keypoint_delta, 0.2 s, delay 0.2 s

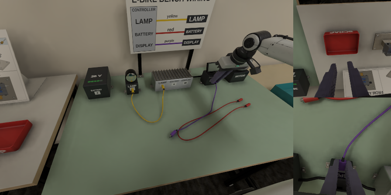R 374 401 554, -7 93 37, -98 0 -18, 16. L -487 194 163, -11 91 41, -96 0 -28, 26. Base. Head -16 44. Camera 452, 0 69 72, 100 0 0

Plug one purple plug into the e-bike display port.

R501503494491496505506497508 L500501503500499499500499499 B501500501 E499500
